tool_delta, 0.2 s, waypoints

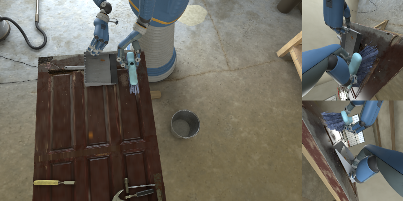R -319 1275 798, -53 66 -54, 31 -44 -84, 0, tips 26 61 196, 36 84 199, 8 88 200, -22 81 193. L -52 1217 682, 20 65 -74, 98 -19 9, 40, tips 26 -42 198, 37 -107 200, 7 -109 199, -22 -103 194. Camera 2160, 6 94 33, 100 -6 0

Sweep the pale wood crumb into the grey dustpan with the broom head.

R503500503500498499500t504530488i500482492m501488494r501498499 L505494502500500500485t503468491i499522494m501513495r500500500
